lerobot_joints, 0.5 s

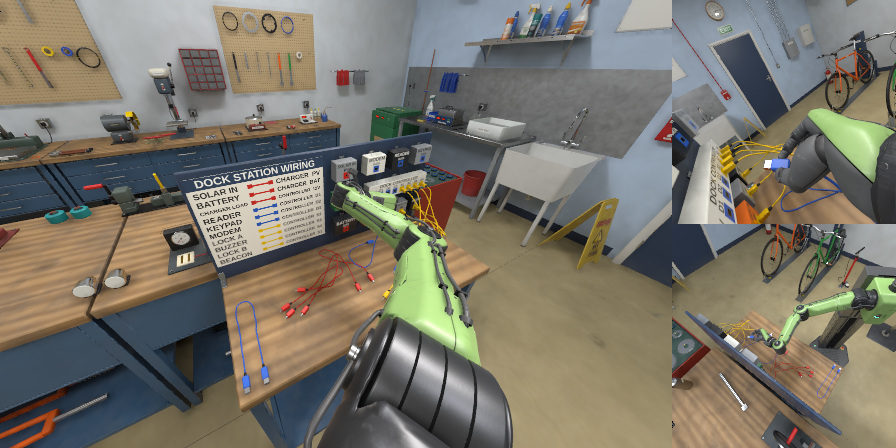R joints 11 70 69 -107 163, 288 -796 247, 6 -87 -50, -100 -9 3, 2, tips 13 35 123, 17 60 124, 7 45 63, -10 43 56. Torso joints 764. Base. Head -60 36. Camera 94 -77 655, 41 -70 -58, -86 -50 0
{"j1.pos": 11.1, "j2.pos": 70.5, "j3.pos": 69.3, "j4.pos": -107.1, "j5.pos": 162.6, "grip.pos": 2, "thumb_x.pos": 12.5, "thumb_y.pos": 35.0, "thumb_z.pos": 122.7, "index_x.pos": 17.4, "index_y.pos": 59.5, "index_z.pos": 124.5, "middle_x.pos": 6.6, "middle_y.pos": 45.1, "middle_z.pos": 62.7, "ring_x.pos": -10.1, "ring_y.pos": 42.9, "ring_z.pos": 55.8, "t1.pos": 763.7, "forward.pos": 0.0, "left.pos": 0.0, "turn_left.pos": 0.0, "pan.pos": -59.8, "tilt.pos": 35.5}

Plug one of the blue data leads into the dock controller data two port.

{"j1.pos": 10.4, "j2.pos": 70.2, "j3.pos": 69.2, "j4.pos": -106.4, "j5.pos": 163.1, "grip.pos": 0, "thumb_x.pos": 18.5, "thumb_y.pos": 58.0, "thumb_z.pos": 113.7, "index_x.pos": 20.2, "index_y.pos": 36.5, "index_z.pos": 113.7, "middle_x.pos": 6.6, "middle_y.pos": 45.2, "middle_z.pos": 62.7, "ring_x.pos": -10.0, "ring_y.pos": 42.6, "ring_z.pos": 56.4, "t1.pos": 821.5, "forward.pos": 0.0, "left.pos": 0.0, "turn_left.pos": 0.0, "pan.pos": -59.8, "tilt.pos": 35.5}
